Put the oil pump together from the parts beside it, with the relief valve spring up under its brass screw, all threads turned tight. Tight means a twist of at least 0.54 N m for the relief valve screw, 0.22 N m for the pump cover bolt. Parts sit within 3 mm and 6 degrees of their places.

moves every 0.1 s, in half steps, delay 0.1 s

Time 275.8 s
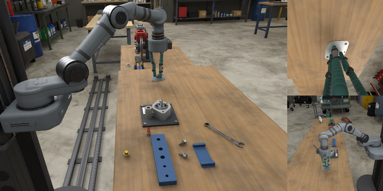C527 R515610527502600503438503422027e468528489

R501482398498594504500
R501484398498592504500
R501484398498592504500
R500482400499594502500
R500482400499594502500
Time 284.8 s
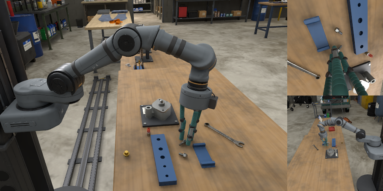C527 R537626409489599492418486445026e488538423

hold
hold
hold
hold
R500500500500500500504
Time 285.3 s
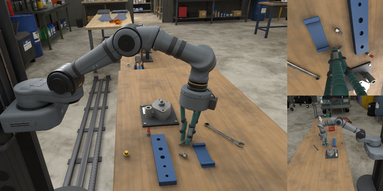C527 R537627409489599492418486445016e488538423

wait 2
R500490500
R500478500
R498466504503498497500
R494460508506492492500
R490456518514484482500
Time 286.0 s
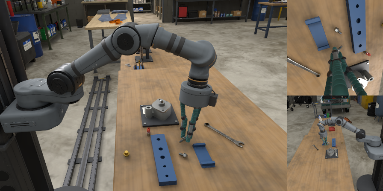C527 R537622410490599493418488444016e487536423

R483456530522476475500
R479454539531468468500
R475454548539462465500
R472458549544460465500
R471462551547460468500
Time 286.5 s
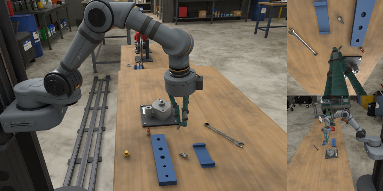C527 R532611418514598516435521427016e468518418

R471468551551458472500
R470474553552458475500
R469482552555458478500
R469486552558458482500
R469490552558458486500
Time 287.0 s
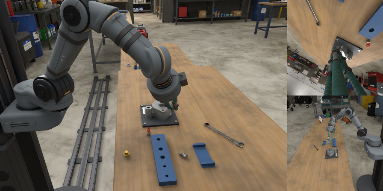C527 R524603432523575563474567430016e460517403

R468494547557460490500
R473504536546468494500
R482514525534478497500
R490520513518488499500
R495520507
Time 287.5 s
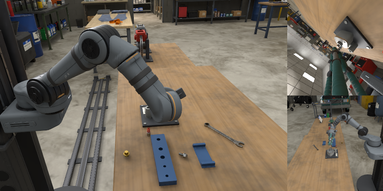C527 R517603443504538592499592462016e473535391

R499512502
R500506500
hold
hold
hold
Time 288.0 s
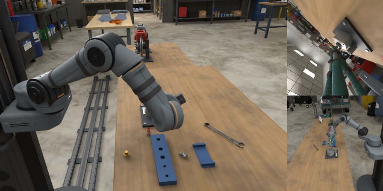C527 R516606443502536593500593464016e475539391

R501502503
R501506503
R502510501
R502512501
R500512500
R500512500497500501500
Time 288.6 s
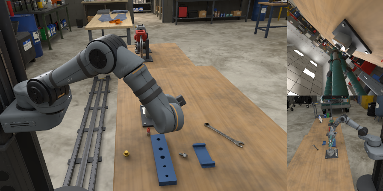C527 R517608444502536593500593464016e476540391

R500512500
R500512500500500500500
R500510500
R500510500
R500506500
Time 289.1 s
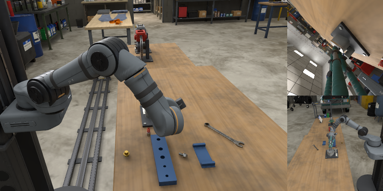C527 R517611444502536593499593464016e477542391

hold
hold
R500500500500500500510
R500500500500500500508
hold
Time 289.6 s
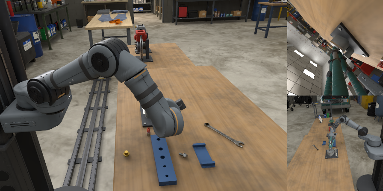C527 R517611444502536593499593464021e477542390

hold
R501496498
R500490496
R500484491
R499474488498498499500
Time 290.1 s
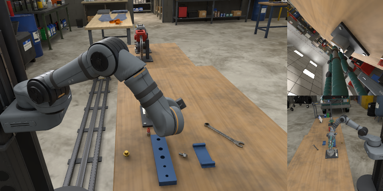C527 R517610443502536593499593464024e477542390

R500468491494494499497
R499472497487482499500
R496482505477468497500
R495492507467456495500
R495496507458446491500
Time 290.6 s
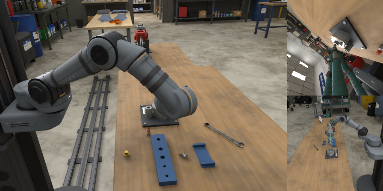C527 R516603442487548587508588452021e476538394

R495502507454440484500
R496504505457436479500
R496504505459436473500
R498502504462436468500
R498500504465434465500
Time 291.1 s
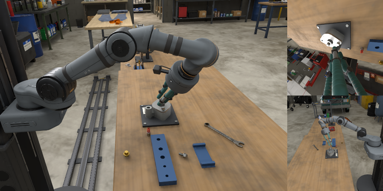C527 R515604443462581545554559439021e484539413

R500500504469434460500
R503500503475436458500e440448543
R504498502482436457500
R505500504490432458500
R506504507496428463500
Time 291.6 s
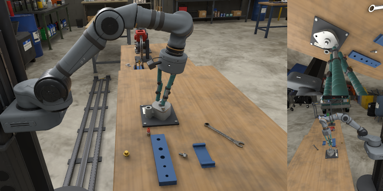C527 R516604443483598504596517478021e473526428

R504508506500422474500
R503510503501416483500
R502514501501416492500
R502514501501428498500
R500510500499448502500
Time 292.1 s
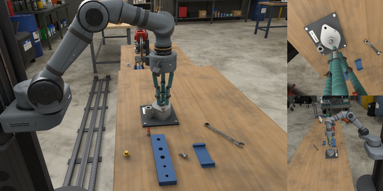C527 R516606444501600500587500550021e461520427

R500506500499470502500
R500504500500488500500
hold
hold
hold
R500502500500478500500
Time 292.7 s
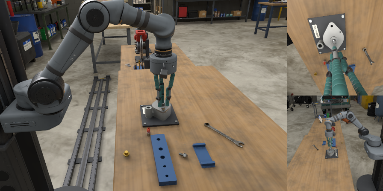C527 R516608444500600500575500566021e461520428

R501506498500458500500
R501512498500456500500
R500518500500466500500e503512497
R500518500500480500500
R501512498500494500488
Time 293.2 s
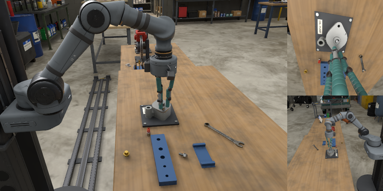C527 R517610444500600500553500585021e462522427

R500506500
hold
hold
hold
hold
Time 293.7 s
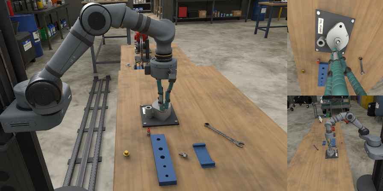C527 R517612444500600500551500586012e462522427

R500498500500504500496
R500498500500532500500
R500498500500562500500
R500498500500588500500
R500498500502604501500
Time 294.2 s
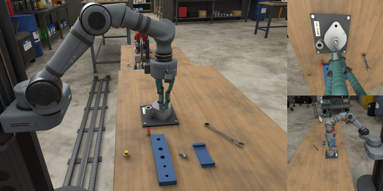C527 R517612444500600500570500572012e462522427

R500500500502610501500
R500500500500612500500
R500500500500612500500e497508497
R500500500500612500500
R500500500503612499500
